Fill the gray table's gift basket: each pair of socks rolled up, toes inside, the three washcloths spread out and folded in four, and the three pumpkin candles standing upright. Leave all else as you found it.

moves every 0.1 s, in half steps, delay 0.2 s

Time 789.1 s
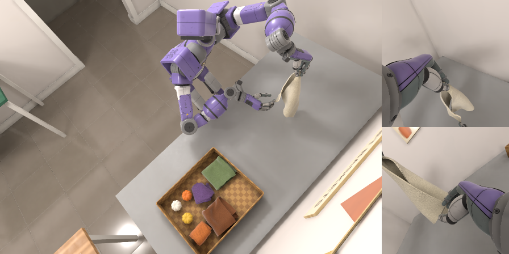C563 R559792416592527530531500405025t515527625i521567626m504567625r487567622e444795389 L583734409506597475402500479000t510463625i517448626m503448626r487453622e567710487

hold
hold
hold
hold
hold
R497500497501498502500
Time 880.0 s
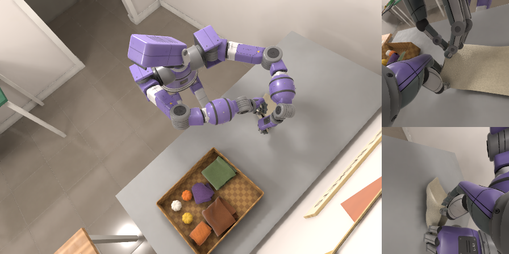C563 R542795398533591476547506588001t519543623i521559626m504557625r488552622e447736371 L552813382523597499597477500003t516460623i521442625m504442625r488447622e561751451

R491504492503502497500e483518487 L506488492488470502500t502477490
R490506491503502495500e480520486 L506488492488468502500m500508497
R489508491503502495500e483518487 L504490492488468502500
R489508491503502495500e478516486 L504490492488468502500
R490506491503502497500e482508489 L504490492485468501500r500501500
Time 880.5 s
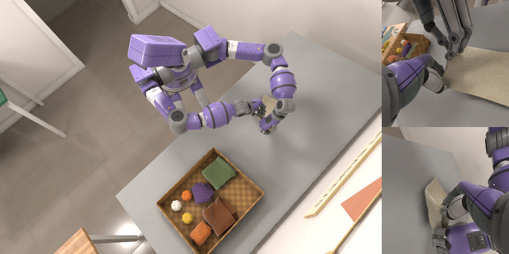C563 R540796396536591477548503587001t519543623i521559626m504557625r488552622e443741368 L553811380522597495595480524003t516460623i522442626m504442625r488448622e562751457

R490508491503502497500e484508491 L504490494485468501500i498516494
R489508493503502497500e484508491 L503488495487470498500
R489508493503504495500 L503488495486470496500
R490506491503504495500 L503488495485468494500
R489506491503502495500 L503486495485468494500t503476490
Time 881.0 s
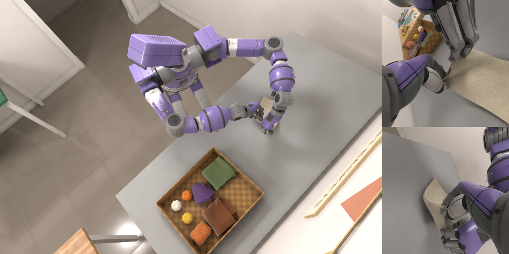C563 R538798394539590479550499587001t519543623i521559626m504557625r488552622e438744365 L554808378524597491584484552002t515460623i521443626m504443626r488448622e564749465

R489506491503504497500 L501486496486470496500
R489508491503504497500 L500488494486470496500m501508496
R490508489503502497500 L501490491486472496500m501509496r500501499
R487508481503498497500 L499490484490474495500i499517493
R487504473505496496500 L498490475494478496500
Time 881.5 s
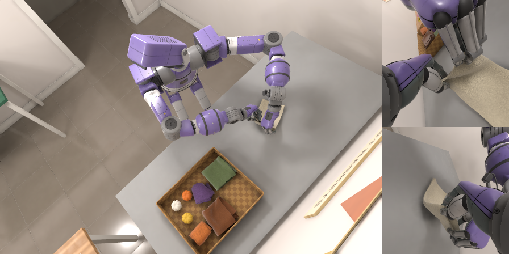C563 R535800391542589479553495585001t518543623i521559626m504557625r488552622e434746362 L554805377531594487566489575002t514460624i521443626m504443626r488448622e564748472

R485504461506492498500 L495492466498482494500
R483506451506490498500 L494496458501484496500
R484506446506488498500 L495498453503486497500e495494442
R483506444506488498500 L493496449505488496500
R485504444506490498500 L495496447505490496500
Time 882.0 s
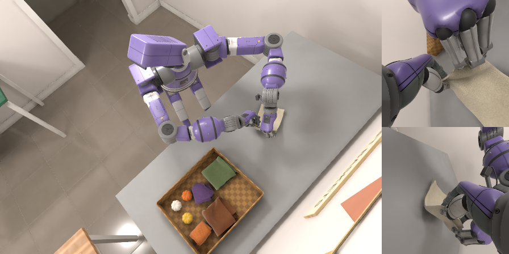C563 R532801383545588484549490586001t518543623i521560626m504557625r488552622e428753360 L553803371537592489550491586002t514460624i520443626m504443626r487449621e564748468

R487502448506494498500m500494498 L495498447505492496500
R490500446504496499500 L496498444
R492500446504498499500e505504503 L498496444503500497500
R492500446r500499500e507498502 L499496441
R492498446503502501500e509496503 L497496442503502497500
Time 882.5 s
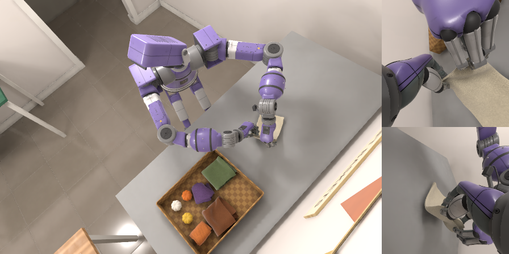C563 R529802368548587491543485589001t518542623i521559626m504557625r488552622e426760361 L551802358539592496542486590002t513460624i520443626m504443626r487449621e561748452

R493498448503504501500e509498503 L495496442503504497500
R494496451502506499500t500516493i499485494e507496502 L495496442501508497500
R495496453502510499500 L495496442500510500500
R495494453500512500500 L493492443500512500500
R496496457501514502500t500516493 L492494446500514500500
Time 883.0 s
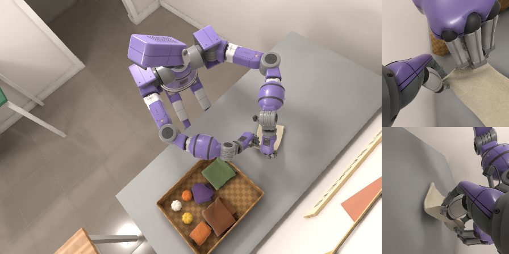C563 R528802354549587492545483588001t518542623i521559626m504557625r488551622e428759361 L550802343541591497545483588002t514460624i520443626m504443626r488449621e555748437

R495492460501514502500 L492492444499516498500
R493492460501516502500 L490492444499516498500t504476489
R491494461500516500500 L486492446499518498500
R489494461500518500500 L482492447500518500500
R486494465500518500500 L480494448500520500500
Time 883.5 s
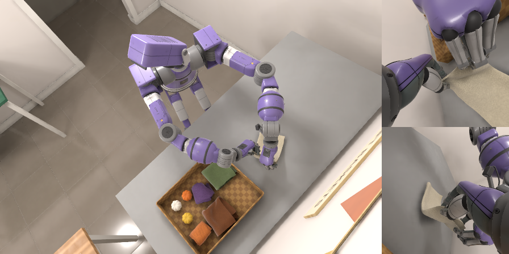C563 R527800343547587486556483581001t517542623i521559626m504557625r488552622e429758361 L547800329540591492555483582002t514460624i520443626m504443626r488449621e547749424

R485494469500518500500 L478494455499518498500
R487496475501516502500 L481494462499516498500
R490496484501510502500 L487494473500512500500
R493498492500506500500 L492498482500508500500
R497498497500504500500 L495498491
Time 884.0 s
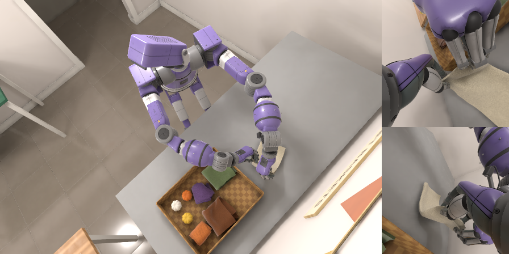C563 R524798333545587479567483572001t517542623i521559626m504557625r488552622e425757360 L542798317539591486567483572002t514460624i520443626m504443626r488449621e534749412

R498500501 L499498496
hold
L502500499500502500500
L499500498
hold
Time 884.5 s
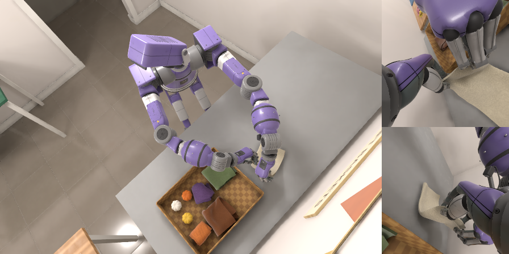C563 R523798332544587477570483569001t517542623i521559626m504557625r488552622e423757359 L541798314538591485569483570002t514460624i520443626m504443626r488449621e530748409

R498500501
R496500499 L497500497500502500500
R495498497503500501500 L492498496500504500500
R492498496503502501500e494488496 L489498493500504500500
R494498496i499486495e495490497 L489498493500504500500
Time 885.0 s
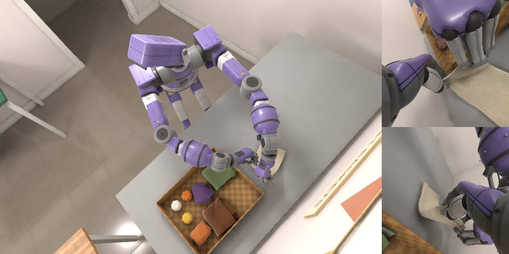C563 R523798331544587477570483569001t517542623i521559626m504557625r488552622e423757359 L540798314538591485570483569002t514460624i520443626m504443626r488449621e530748408

R495500497
hold
hold
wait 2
B501497500
B502493500
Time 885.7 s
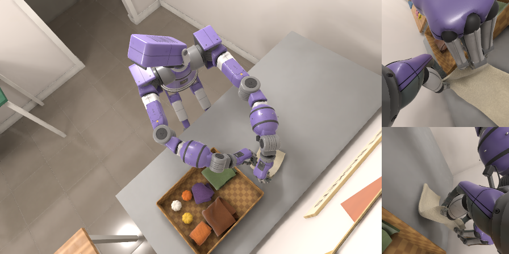C563 R522798331544587477571482569001t517542623i520559626m504557625r488551622e422756359 L539798313538591484571483568002t514460624i520443626m504443626r488449621e528748407

B504487500
B506481500
B507476500
B509472500
B510469500
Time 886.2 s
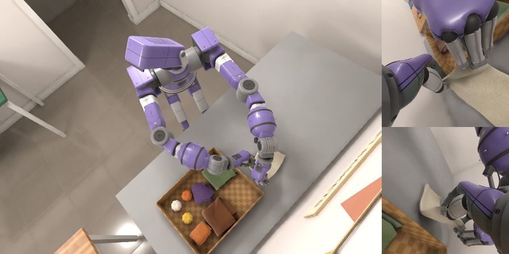C563 R518798328544587477571483569001t517542623i520559626m504557625r488551622e419756355 L535798310538591484571483568002t514460624i520443626m504443626r488449621e524748404

B511466500
B511463500
B511462500
B512462501
B512462501
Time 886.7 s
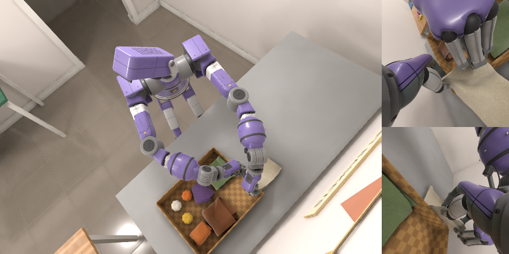C563 R506798316544587477571482569001t517542623i520559626m504557625r488551622e406756344 L522798298538591484571483568002t514460624i520443626m504443626r488449621e511748392

B512463500
B511465500
B510468500
B508471500
B507476500
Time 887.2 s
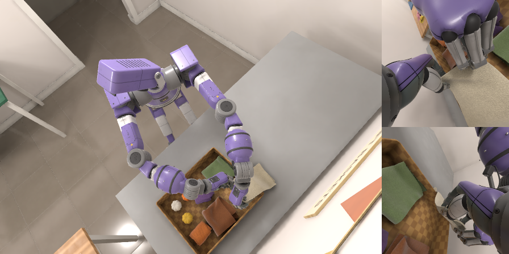C563 R491798302544587478570482569001t517542623i520559626m504557625r488551622e391756330 L507798284538591484571482568002t514460624i520443626m504443626r488449621e496748378

B506480500
B505485500
B503491500
hold
hold
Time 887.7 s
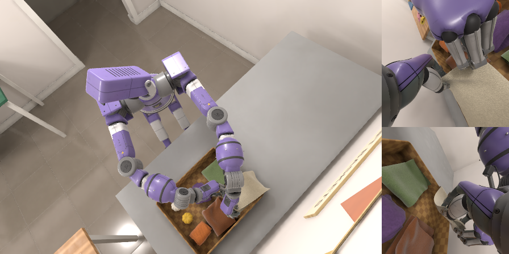C563 R481798294544587478570482569001t517542623i520559626m504557625r488551622e382756322 L498798276538591484571482568002t514460624i520443626m504443626r488449621e487748370

hold
hold
hold
hold
hold
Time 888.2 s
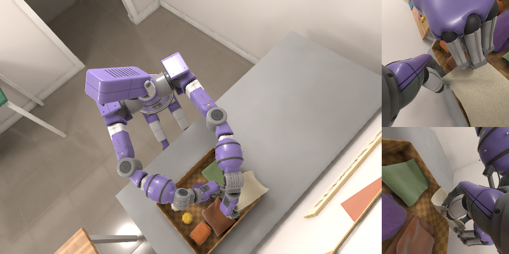C563 R481798293544587477570482569001t517542623i520559626m504557625r488551622e381756321 L498798276538591484571483568002t514460624i520443626m504443626r488449621e486748370

hold
R500500500
hold
hold
hold
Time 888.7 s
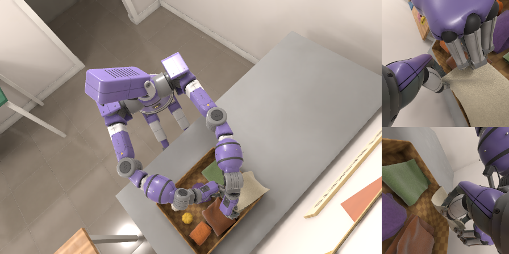C563 R481798293544587477570482569001t517542623i520559626m504557625r488551622e381756321 L498798275538591484571483568002t514460624i520443626m504443626r488449621e486748369

hold
hold
R496500499 L496500501
R491500499 L492500501
R484498497 L487498500500498500500
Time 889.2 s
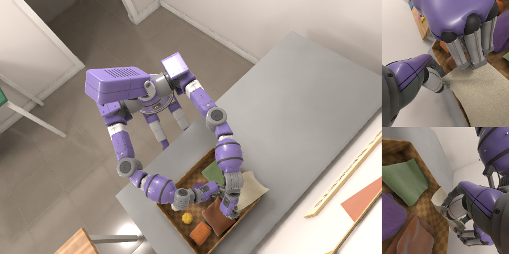C563 R481798293544587478570482569001t517542623i520559626m504557625r488551622e381756321 L498798275538591484571483568002t514460624i520443626m504443626r488449621e486748369

R480498496500498500500 L482498498
R476498491 L479498494500498500500
R478498491 L478498491
R479498488 L479498488
R480500486 L481498487
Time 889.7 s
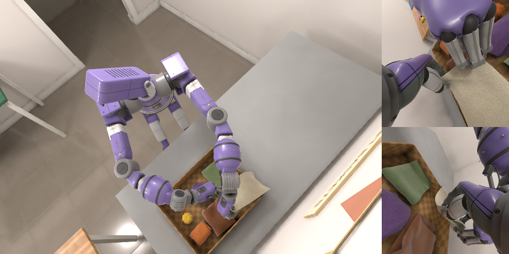C563 R477797292544587478570482569001t517542623i520559626m504557625r488551622e377756320 L494797275538591484570483569002t514460624i520443626m504443626r488449621e487748370

R485500488 L486500490
R491500492 L490500491
L496500495
R499500498
hold
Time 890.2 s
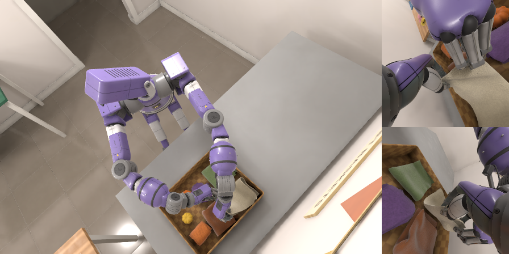C563 R473797289544587478570482569001t517542623i520559626m504557625r488551622e375756319 L490797272538591485570483569002t514460624i520443626m504443626r488449621e482748367

hold
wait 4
R504500505 L503500503
R510498509500502500500 L509498508
R518498515499502498500 L516498511502502499500
R525498519499504498500 L525498517
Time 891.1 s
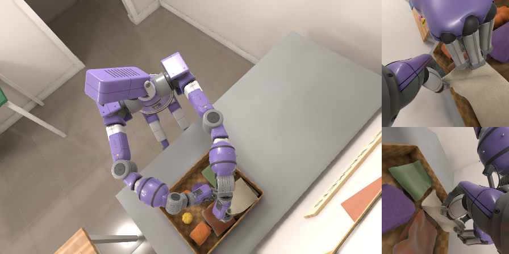C563 R473797290544587478570482569001t517542623i520559626m504557625r488551622e375756319 L490797272538591484570483569002t514460624i520443626m504443626r488449621e482748367

R532500525501504497500 L530500521501502497500
R537502530503504497500e518498504 L534504525503502497500
R540506531503502497500e523500507 L535506528503502497500
R539508529503500497500e524504509 L537508528503502497500
R537512530503500497500 L537512528503500497500
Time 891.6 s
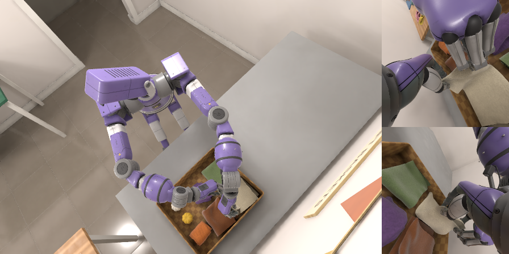C563 R481797296545586477572480567001t517542623i520559626m504557625r488551622e378756320 L497797278539591485571480567002t514460624i520443626m504443626r488449621e488748371

R537516528504500494500 L536516526505500496500
R536520526504500494500 L534518525505500496500
R534524525504500494500 L531522523505500496500
R532526525504500494500 L531526523506500494500
R529528524504500494500 L529530522506500494500e510504509
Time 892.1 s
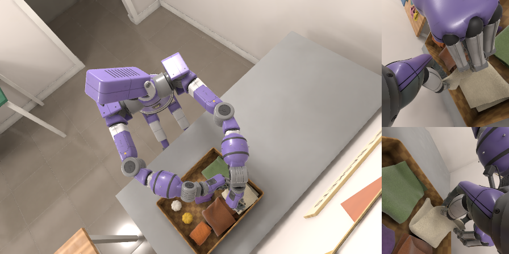C563 R491801303548585480571475566001t517542623i520559626m504557625r488551622e384759323 L506801285542590488571476566002t514460624i520443626m504443626r488449621e495750376

R526532521504500494500 L525532519506500494500
R525532517506500494500 L522532516504500494500
R520534516504500494500i500485495 L520534514504500494500
R517532513504500494500 L517532513505500496500
R514530510m501493497 L514530510505500496500
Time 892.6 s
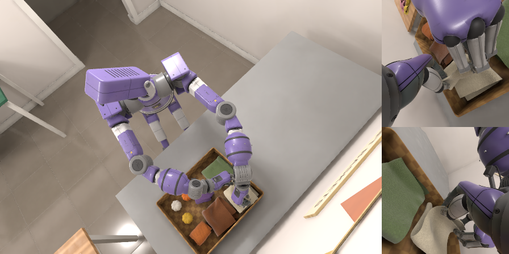C563 R498809308553584485569468565001t517542623i520559626m504557625r488551622e391766327 L513809290547588493569469565002t514460624i520443626m504443626r488449621e498752379

R512530511503500497500t501517493 L510530509503500497500
R509528508503500497500 L509528508503500495500
R508528506503500497500 L509528508
R506524504m500493497e512508511 L503524503503500497500
R504520505501500497500e506502504 L503518503
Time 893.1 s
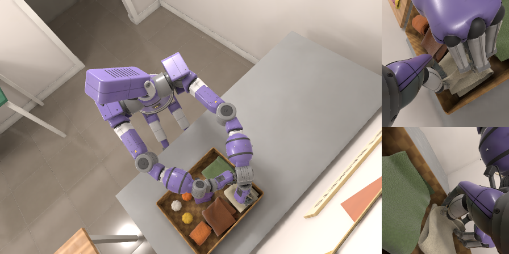C563 R501816311555582487568464564001t517542623i521558626m504557625r488551622e395772332 L517817293550586495568464564002t514460624i520443626m504443626r488449621e498756379

R503512501 L501512502
R500510500r500499500 L503510501
R501506502
hold
hold
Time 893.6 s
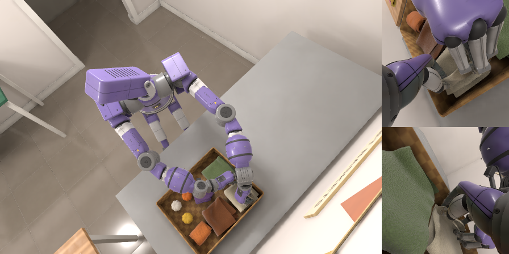C563 R502820312557581488568463564001t517542623i521559626m504557625r488551622e398773334 L517820293551586496568463564002t514460624i520443626m504443626r488449621e497758379

Rt500515494i500486495r500501500 L503500501t503478490i500515494m500508496
R499500498501502502500t499507498i500492497m500497499r500504500 Lt502488496i501509497m500504498r500497501
Rt498496501i500498499m500501500r500507500 L503500501500502500500t501501499i501501499m500499499r500492500
R500498500t498494501i499500499m500502500r500507500 L503498501t501504501i501499500m500499500
R500498500t498490501i500503499m500505500r500508500 Lt500508500i500495499m500495499r500492500
R500496500t499494500i500502499m500502499r500503500 L501496502t500506501i500497500m500497500r500496500
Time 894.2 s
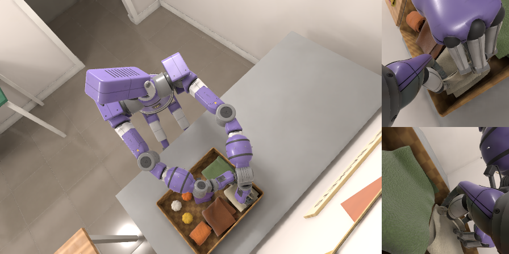C563 R502820312556582487568463563003t516540624i521559626m504558626r488555622e398773334 L517820293551586496568463563004t515461624i521442626m504442626r488446622e497758379

R500492500502500499500t500493500i500505500m500505500r500505500 L501492504t500508500i500494500m500494500r500494500
R498488501t500498500i500502500m500502500r500502500 L503488503t500503500i500497500m500498500r500497500
R499484503t500497500i500505500m500505500r500505500 L503486503t500503500i500496500m500496500r500495500
R499482503499500503500i500503500m500503500r500503500 L504482505t500501500m500498500r500497500
R499476504t500497500i500504500m500503500r500504500 L504476507t500502500i500497500m500497500r500497500
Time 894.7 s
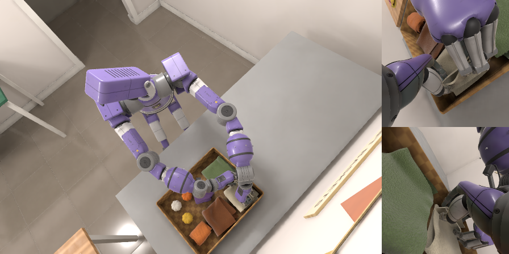C563 R502819312556582488568462562019t515529624i521563625m504563625r487563622e397772333 L518819294551586496568463563020t515471625i521436625m504436625r488436621e498757380

R499470504499500503500r500502500 L504470507499500503500
R500466506495500504500e487468481 L502464506496500506500
R499462509492500507500 L503460508492500509500
R495458510491500510500 L501456508491500510500e526480527
R494456513493500511500 L501456508491500510500
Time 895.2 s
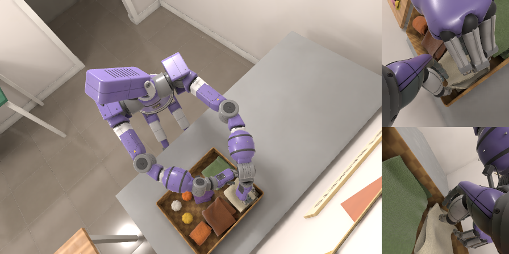C563 R502812313554583486569465563025t515527624i521567625m504567625r487568622e394768330 L519812296549587495569465563025t515473625i521433625m504433625r487433621e501754383

R488452508491500511500 L497452505491500510500
R485448507491498510500 L492450503491500511500
R483450506491498510500 L489448499491500511500
R482452504492500509500 L491452499492500509500
R488470502496500506500 L496470499496500506500
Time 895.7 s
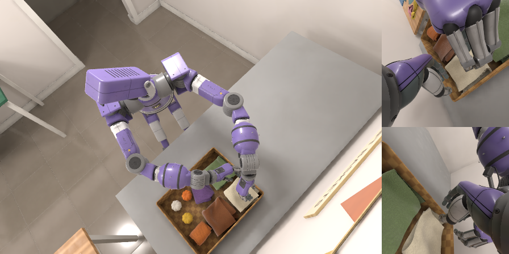C563 R499800315547586479572477566026t515527624i521567625m504567625r487568622e390755324 L518800297542590487571476566025t515473625i521433625m504433625r487433621e507750389

R496490501499500503500
hold
hold
R500500500
hold
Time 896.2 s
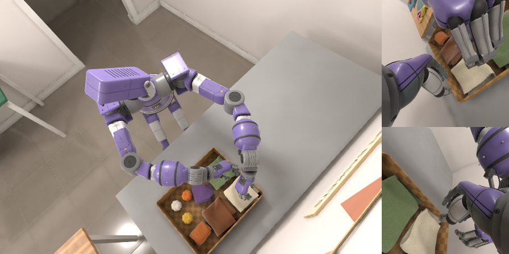C563 R497794316543587476573483567026t515527624i521567625m504567625r487568622e389748323 L517794297538591484572482567025t515473625i521433625m504433625r487433621e508749390

hold
R501498502
hold
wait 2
R494498500501500502500t500494500i500505500m500506500r500506500 L499496503t500505500i500495500m500495500r500495500
R485494501t500489500i500511500m500511500r500511500 L496492508499500503500t500511500i500489500m500489500r500489500
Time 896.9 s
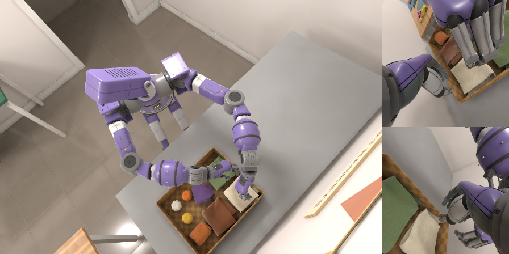C563 R497794316543587476573483567026t515527624i521567625m504567625r487568622e389748323 L517794297538591484572482567025t515473625i521433625m504433625r487433621e508749390

R472486503499500504500t500484500i500515500m500516500r500513500e475474489 L494484515499500504500t500516500i500485500m500485500r500487500
R460478505500500506500t500487500i500513500m500513500r500513500e466466486 L494478521499500504500t500514500i500487500m500487500r500486500
R449472507501498508500r500508500e455464486 L492470526500500506500r500491500
R441470507501498510500e453462486 L489468531500498506500
R439468508501498510500e452462489 L489468529501498508500
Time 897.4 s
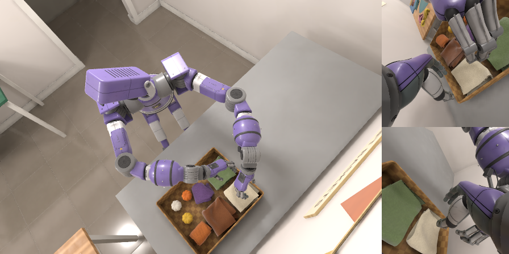C563 R490790317540589476573485567059t515510625i521584625m504584625r487584622e384743321 L515790300535592483573484567058t515490625i521416625m504416625r487416622e510748393

R437468507501500510500t500499500i500501500m500501500r500501500e446464491 L487466532501498508500t500502500i500498500m500498500r500499500
R436472505503502509500t500493500i500506500m500507500r500507500e447468493 L487468532501498508500t500507500i500493500m500493500r500493500
R437474502505506509500t500488500i500512500m500512500r500512500e443470494 L487470532499496509500t500512500i500488500m500488500r500488500
R438478498506510506500t500484500i500512501m500516500r500515500e442472496 L483474531497492509500t500516499i500486500m500484500r500486500e517488539
R436482492508516506500t501486498i500514499m500514500r500514500e439476500 L482480534497490509500t501514498i500490499m500486500r500487500e517494543
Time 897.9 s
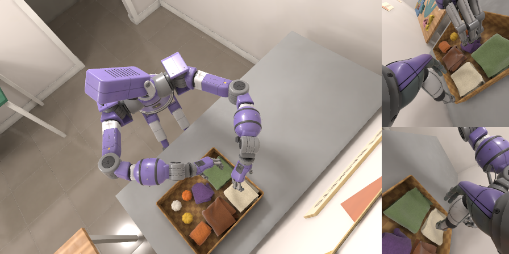C563 R474782318533592477574490566070t515505625i521589625m504590625r487590622e370734318 L512781308529594484572489568071t515496625i521410625m504410625r487409622e515745401

R434480486509520503500e433474502 L480476534495488510500i500492498r500491500e517492543
R434488484509522503500 L480484534496486512500
R435486482509524503500t500498500 L480482534496486512500t500501500
R433484483509526503500 L480480534496486512500i500499500
R435486484511524502500 L478482535496486512500
